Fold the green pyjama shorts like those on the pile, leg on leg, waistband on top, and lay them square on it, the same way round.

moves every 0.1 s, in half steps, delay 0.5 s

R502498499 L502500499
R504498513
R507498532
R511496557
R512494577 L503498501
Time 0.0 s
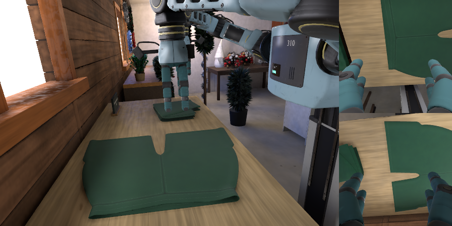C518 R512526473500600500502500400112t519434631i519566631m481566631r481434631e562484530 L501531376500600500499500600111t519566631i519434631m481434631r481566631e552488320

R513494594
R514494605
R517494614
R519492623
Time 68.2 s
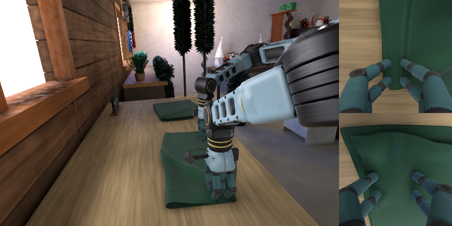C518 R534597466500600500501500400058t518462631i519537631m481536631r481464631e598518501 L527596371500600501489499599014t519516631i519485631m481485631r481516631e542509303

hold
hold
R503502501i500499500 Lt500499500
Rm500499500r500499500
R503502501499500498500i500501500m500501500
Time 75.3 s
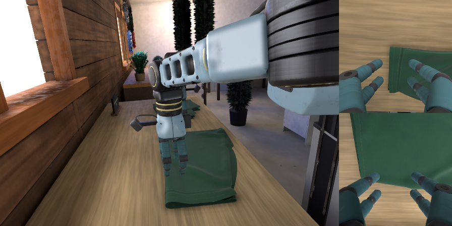C518 R504570450500600500510500401056t519464631i519536631m481536631r481464631e548510513 L497570367500600501486499599045t519531631i519469631m481469631r481531631e535499302

hold
R505500493 Lt500503500i500497500m500498500r500503500
R511498481 L501500502500502500500t500505500i500494500m500495500r500505500
R521498461499500503500 L501502502499502498500i500495500r500505500
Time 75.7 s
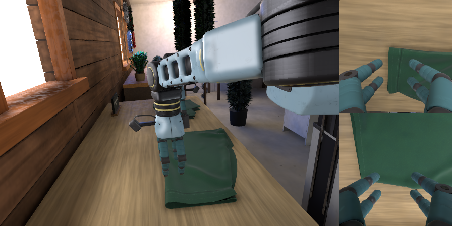C518 R504570450500600500510500401056t519464631i519536631m481536631r481464631e548510513 L497570368500600501486499599045t519531631i519469631m481469631r481531631e535499303

R529498441 L498504501t500503500
R536498419 L498506501499502498500
R543500402499500503500 L497506504
R548500386 L497508504499502498500
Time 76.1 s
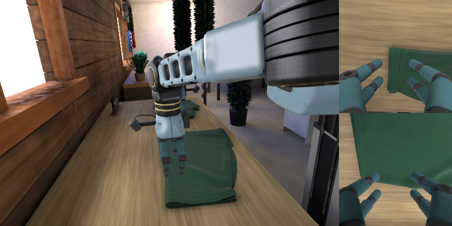C518 R504570450500600500510500401056t519464631i519536631m481536631r481464631e548510513 L497570368500600501486499599046t519531631i519469631m481469631r481531631e535499303

R555502377499500503500e451500420 L498508505
R555504369 L498510505501502497500
R556506367 L499512507
R555508368498500501500 L499514507501502497500
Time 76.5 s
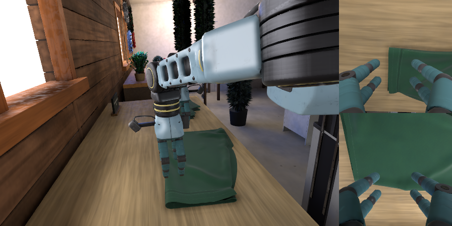C518 R507570442499600500510500401056t519464631i519536631m481536631r481464631e545510509 L496571368501600500487500599055t519536631i519465631m481465631r481536631e534499303

R552512371496500502500 L502514508
R546516378497500504500 L503516510499502498500
R541520385 L505516511
R533526396497500504500 L506518513499502498500
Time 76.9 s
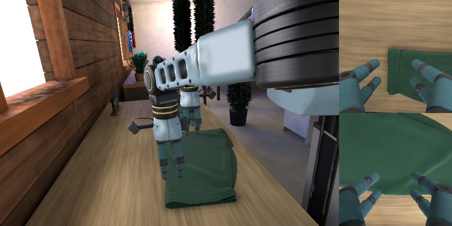C518 R515571424498600501510501400056t519464631i519536631m481536631r481464631e537510497 L496572369502600500488500599055t519536631i519464631m481464631r481536631e533500304

R528530408497500504500 L508520512501502497500
R522534419 L508524512
R519536430497500504500e506512432 L508528512
R513540445498500505500e508512440 L508532512501500497500
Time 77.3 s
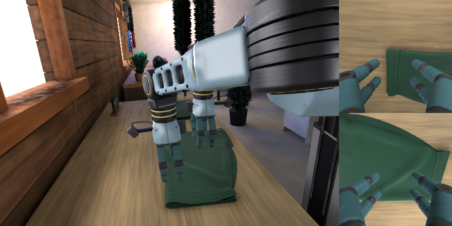C518 R522572403497600500510501400056t519464631i519536631m481536631r481464631e531512479 L495575370504600500489500599055t519536631i519464631m481464631r481536631e532501306

R509544455 L507538510
R506550468 L506542508
R502552477 L506546508
R502550486 L504546507
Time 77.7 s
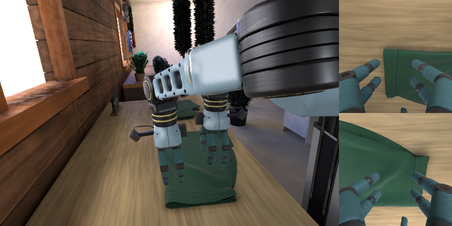C518 R527577387496600500510501400056t519464631i519536631m481536631r481464631e530515463 L496578371505600500490500600055t519536631i519464631m481464631r481536631e530502307

R501546493 L504546504
R504538498 L504538503
R501528502 L503528501
R502516504 L501516502
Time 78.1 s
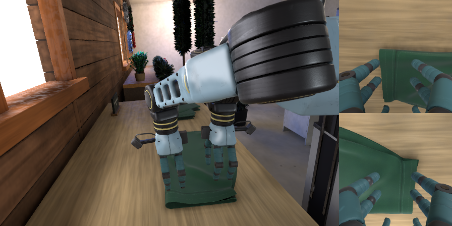C518 R529584378494600500510501400056t519464631i519536631m481536631r481464631e532518454 L497584372507600500490500600055t519536631i519464631m481464631r481536631e529504309

hold
hold
hold
hold
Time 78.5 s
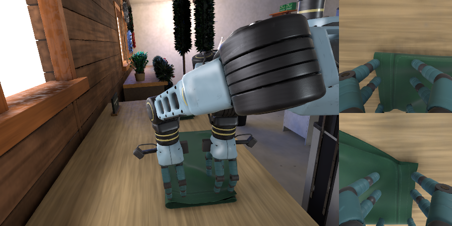C518 R529591376494600500510501400056t519464631i519536631m481536631r481464631e533521451 L497592373507600500490500600055t519536631i519464631m481464631r481536631e527507311

hold
hold
L504498503
hold
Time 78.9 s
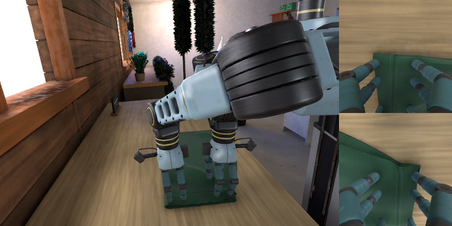C518 R529594376493600500510500400056t519464631i519536631m481536631r481464631e533523452 L497594373507600501490500600055t519536631i519464631m481464631r481536631e527508311

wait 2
R503500501
R501506502 L503506501
R500514500 L503512501
R500518500 L503518501
R500518500 L504518503
R501516502 L504516503
R501514502
L503504501
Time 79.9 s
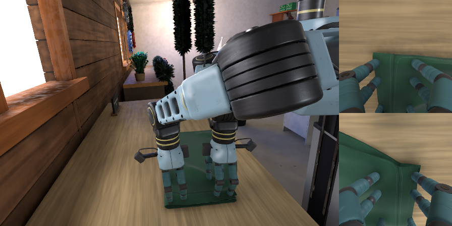C518 R529594376493600500510500400056t519464631i519536631m481536631r481464631e533523452 L498594373507600501490500600055t519536631i519464631m481464631r481536631e527508311

R501508502
R501506502
L500504500
R501504502
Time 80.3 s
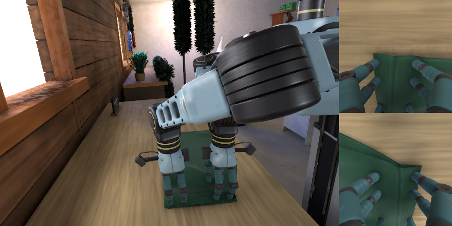C518 R529597376493600499510500400056t519464631i519536631m481536631r481464631e534524451 L498597374506600501490500600055t519536631i519464631m481464631r481536631e527509312

Rt500500501 Lt500500501i500499501
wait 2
Rm500500499 L503506501
hold
Ri500501501 L502504499t500501500
L502504499
R501504502t500499500
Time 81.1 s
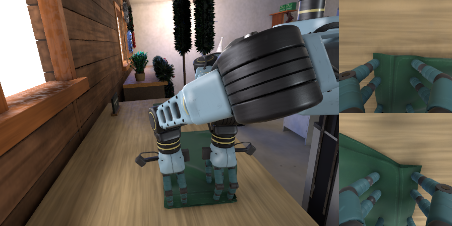C518 R529597376494600499510500400056t518464631i519536631m481536631r481464631e534524451 L498597374506600501490499600055t518536631i519464632m481464631r481536631e527510311

Rm500500501 Li500500499
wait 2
Rt500504500i500495500m500495500r500505500 Lt500497500i500505500m500505500r500495500
Rt500510499i500485498m500486498r500515498 Lt500490499i500514498m500514498r500486498
Rt500516497i500476495m500477495r500523495 Lt500484497i500523495m500523495r500477495
Rt500515497r500520495 Lt500485497
Ri500488498m500489498r500511498 L503504501t500491499i500511498m500511498r500489498
Rt500505500i500496500m500497501r500503501 Li500503501m500503501r500497501
R503504501i500500502m500501502r500499502 Lt500498501i500500502m500499502r500501502
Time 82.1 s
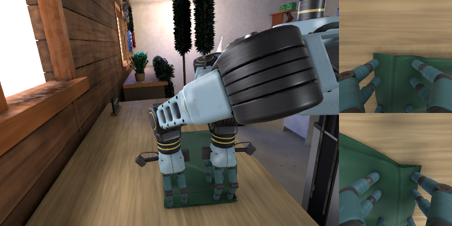C518 R529597376494600499510500400055t518464631i519535631m481535631r481465631e534524451 L498597374506600501490499600055t518536631i519465631m481465631r481535631e527510311

Rt500501501i500502502m500503502r500497502 L503504501t500499501i500499502m500497502r500502502
Li500499501r500502501
Rt500501501i500502501m500503501r500497501 Li500498501m500497501r500502501
Ri500503501m500503501 L502506499t500500501m500497501r500502501
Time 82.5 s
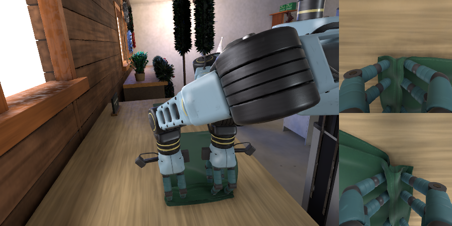C518 R528597376494600500510500400021t518478629i519516628m481515627r481485627e534524451 L498597373506600501490500600021t518521629i519484627m481485627r481516627e527510312

Rr500497501 Li500498501m500497501r500503501
R503506501t500500501i500504501m500504501r500497501 Lt500501501i500497501m500496501r500503501
R502506504t500496500i500508501m500507501r500493501 L502506504t500505501i500493501m500492502r500507501
R501506506t500494501i500510502m500509502r500492501 L501504506t500507501i500491501m500490502r500508501
R502504508t500493500i500510501m500509501r500492500 L502504508t500508501i500491501m500490501r500508500
R501504511t500496501i500506502m500506501r500497500 L502504508t500504501i500495501m500494501r500504500
R501506511t500497501i500505502 L502506508t500503501m500496501r500502500
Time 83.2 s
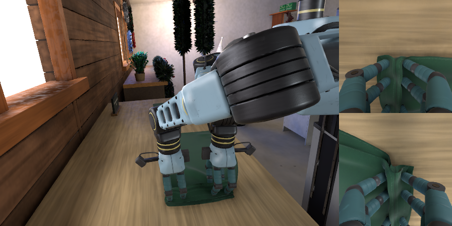C518 R528597377494600500510500400022t518479631i519517629m481518630r481482630e534524451 L498597374506600501490500600022t518521630i519482630m481483629r481518630e527510312

R501504511t500502500i500497500m500495499r500505499 L500504509t500498500i500504500m500505499r500495499
R501506511t500509498i500486497m500485496r500515496 L500504509t500492498i500514496m500515496r500485496
R501506511t500516495i500475492m500474491r500525492 L501504511t500485495i500525491m500526491r500475491
R499504512t500521492i500468486m500469485r500530486 L501504511t500480492i500532486m500532486r500469486
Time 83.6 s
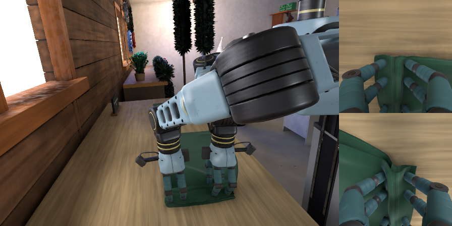C518 R528597377494600500510500400031t518476631i519523630m481523631r481475631e533524452 L498597374506600501490500600032t518524631i519476630m481476631r481525631e526510312

R501504511t500518493i500473487m500474487r500525488 L501504511t500482493i500526488m500525488r500475488
R502502508t500512496i500484493m500483493r500517493 L500502509t500487496i500518492m500518492r500483493
R502504508t500513495i500482491m500481491r500519491 L500502509t500487496i500520491m500520490r500480491
R501504511t500514495i500480490m500480490r500520490 L501504511t500486495i500521490m500522489r500480490
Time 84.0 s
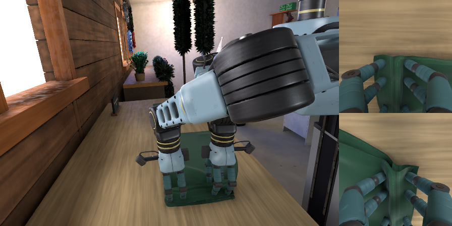C518 R528597378494600499510500400029t518477630i519523630m481521630r481478630e533524453 L498597375506600501490500600028t518522630i519477630m481478630r481522630e526510313

R502506513t500515494i500478489m500478488r500522488 L501506511t500485493i500523488m500523487r500478488
R502506513i500478488m500477487 L501506511m500524487
R502506513t501516492i500477487r500523487 L501504511t500485493i500524487
R501506511 L499504512
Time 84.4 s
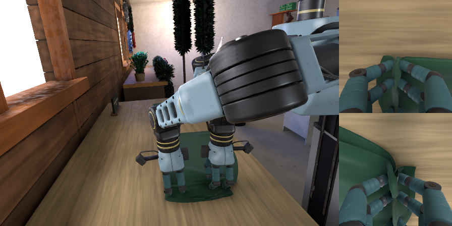C518 R528597379493600499510500400004t518488627i519508626m481508626r481491627e533524454 L498597377507600501490500600004t518512627i519491626m481491627r481508626e525510314

R501506511r500524487 Lr500477487
Rm500476486 Lm500524486
R502506508 Lt501484493
Ri500476487
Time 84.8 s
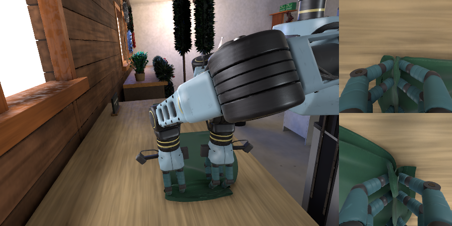C518 R528597380493600499510500400003t518489628i519509627m481507627r481491628e533524455 L498597378506600501490500600004t518511628i519491627m481491628r481508627e525510315

Rr500524486 L500504504
Lt500484492m500525486
hold
hold
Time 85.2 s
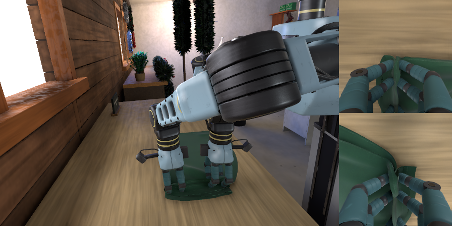C518 R528597381493600499510500400003t519489628i519509627m481508628r481491628e533524456 L497597379506600500490500600004t518511628i519491628m481491628r481508627e524511316

Li500525486
Lr500476486
hold
R502504504
hold
Lm500525485
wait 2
R501500506 L500498504
R502492508 L499490507
R501478511 L500476509500502500500
R502464513 L500464513
R503452514 L500450513
R504446516500502500500t500517492 L501444515
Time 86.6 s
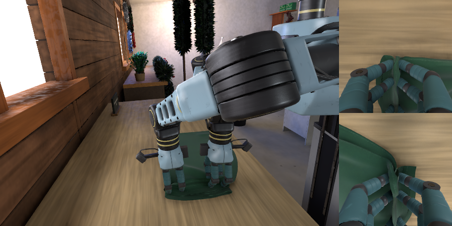C518 R528597382493600499510500400003t519489628i519509628m481508628r481491628e532524457 L497597379507600500490500600003t518511628i519491628m481491628r481508628e524510316

R503446514 L501442515
R503448514 L501448515
R502458513i500476486 L500456513
R502468508m500475485 L500468509
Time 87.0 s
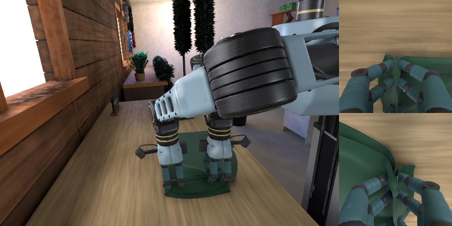C518 R527593383493600499510500400003t519489628i519508628m481508628r481491628e532523458 L497594380507600500491500600003t518511628i519491628m481491628r481508628e524509316

R503482505 L501480506
R502490504
hold
Rr500525485
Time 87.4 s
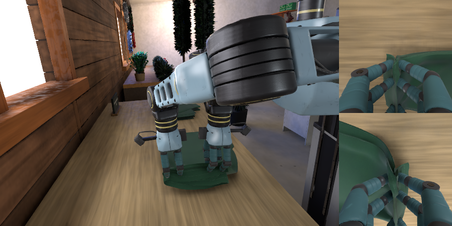C518 R528585385493600499509500400003t519489629i519508628m481508628r481491628e531519461 L497585382507600501491500600003t518511628i519491628m481491628r481508628e524506316

hold
hold
R502492504 L502490504
R502482508501500502500 L502482508
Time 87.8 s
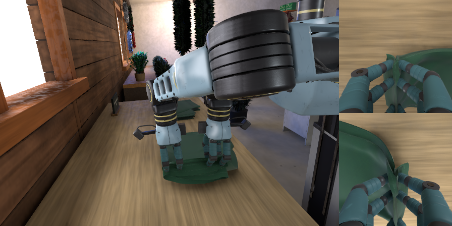C518 R528582386493600499509500400003t519489629i519508628m481507628r481491628e531517462 L497582383507600500491500600003t518511628i519491628m481491628r481508628e524505316

R501466515 L501464515500500500500
R501452524 L501452524
R501438533e496464533 L501440533
R500432540 L501432542e488472530
R498432550500498500500 L498432550e486470538
R497434557 L497434557e485468546
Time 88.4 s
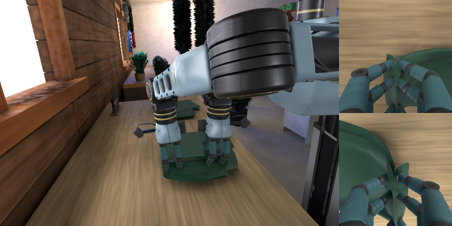C518 R527580387493600500509500400003t519489629i519508628m481507628r481491628e531517463 L497580384507600501491500600003t518511628i519491628m481491628r481508628e524504317

R497442562 L497442562
R496450560 L496450560502500499500
R498462550 L496460551
R499474538 L499472538
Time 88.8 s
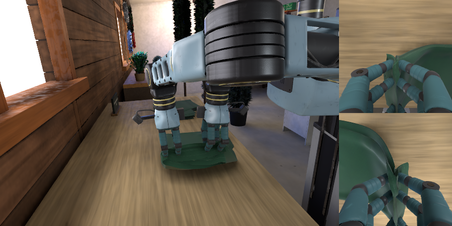C518 R527571392492600499509500400003t519489629i519508628m481507628r481491628e530512467 L497571389507600500491500600003t518511628i519491628m481491628r481508628e523501319

hold
L501492511
hold
R503498501
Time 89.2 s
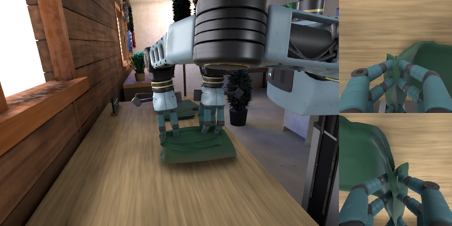C518 R526562401492600499510500400003t519489629i519508628m481507628r481491628e531507477 L496562398507600501491500600003t518511628i519491628m481491628r481508628e521496326

Lt500483492
hold
hold
B500499500
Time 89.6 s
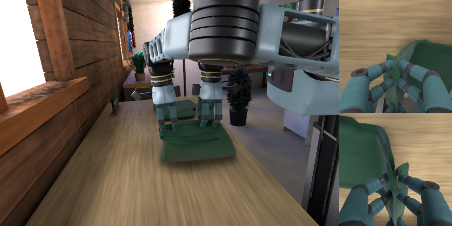C518 R526560404492600499510500400003t519489629i519508628m481507628r481491628e532506481 L495560402508600501491500600003t518511628i519491628m481491628r481508628e520495330

B502493500
B504480500
B507466500
B510453500
B512445499
B513439499
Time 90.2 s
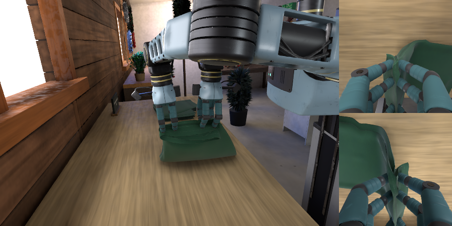C518 R526560405493600500510500400003t519489629i519508628m481507628r481491628e532506481 L495560402507600501491499600003t518511629i519491628m481491628r481508628e520495331

B513439499
B513442500
B511449500
L503498496 B509458500
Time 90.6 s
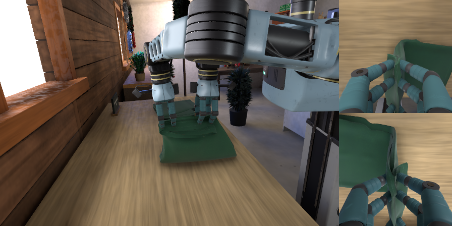C518 R525560417492600500510501400003t519489629i519508628m481507628r481491628e531506494 L494560414507600501491499600003t518511629i519491628m481491628r481508628e518495344

B506471500
B503486500
hold
hold
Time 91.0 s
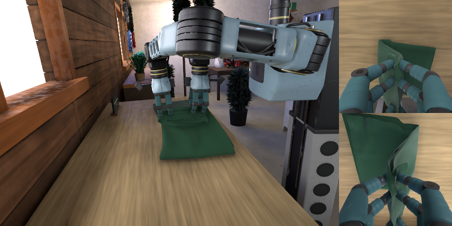C518 R522560443493600499509500400003t519489629i519508628m481507628r481491628e528506519 L492560440507600501491500600003t518511629i519491628m481491628r481508628e516495369

hold
hold
hold
hold
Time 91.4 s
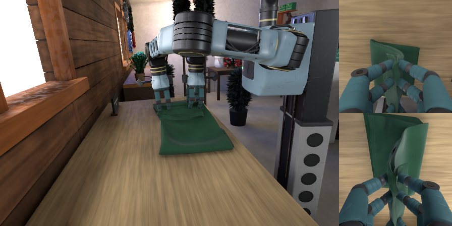C518 R521560457493600499509500400003t519489629i519508628m481507628r481491628e527506532 L491560455507600501491500600003t518511629i519491628m481491628r481508628e515495382

hold
hold
hold
hold
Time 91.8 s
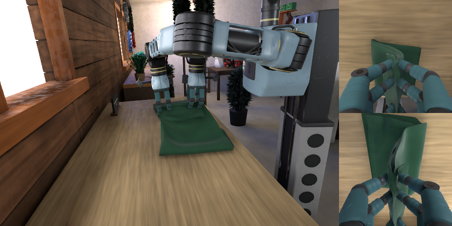C518 R521560455493600500509500400003t519489629i519508628m481507628r481491628e527506532 L491560452507600501491499600003t518511629i519491628m481491628r481508628e515495382

hold
hold
hold
hold
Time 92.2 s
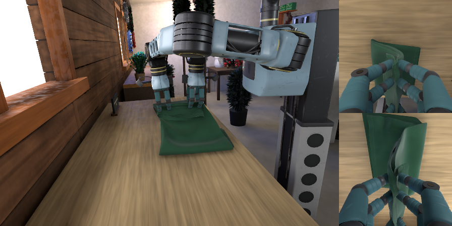C518 R521560456493600500509500400003t519489629i519508628m481507628r481491628e527506532 L491560453507600501491499600003t518511629i519491628m481491628r481508628e515495382

R503504505 L503504505
R501512511 L501512511
R500526522 L501526520
R500538531 L499538530
R497548539 L499550538
R496556547 L497556544
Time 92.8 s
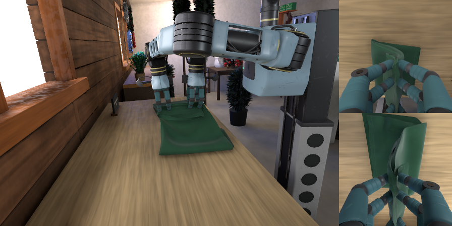C518 R521560456493600500509500400003t519489629i519508628m481507628r481491628e527506532 L491560453507600501491499600003t518511629i519491628m481491628r481508628e515495382

R497564548 L496564547
R498566550 L496566547
R499566547 L497566544
R499564543 L498564541
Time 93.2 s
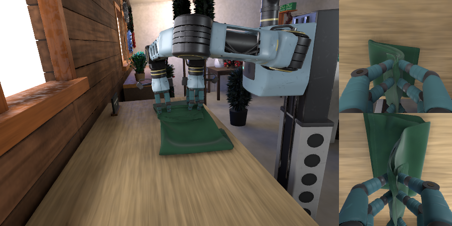C518 R521563458493600499509500400003t519489629i519508628m481507628r481491628e528507535 L491563455508600501491500600003t518511629i519491628m481491628r481508628e514497384

R499560538 L500560536
R499556534 L500556531
R501550529 L500550527
R501544524 L500542522
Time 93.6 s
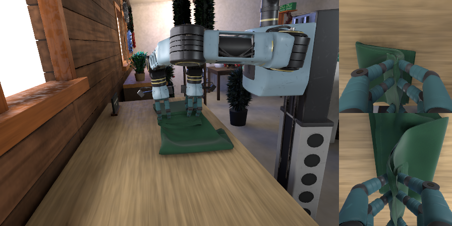C518 R520573466493600499509500400003t519489629i519508628m481507628r481491628e530512542 L490573462508600501491500600003t518511629i519491628m481491628r481508628e512502392

R500536518 L500536518
R500530513 L500528513
R500520509 L500522509
R503514505 L501514506
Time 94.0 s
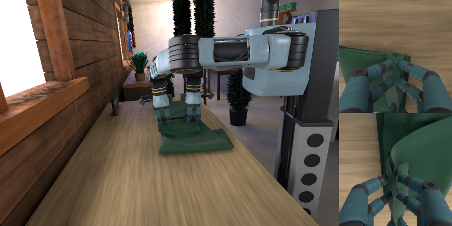C518 R520583472493600499510500400003t519489629i519508628m481507628r481491628e533517547 L489583469508600501491500600003t518511629i519491628m481491628r481508628e511507399

Re500498500 L501508502
R503504501
hold
hold
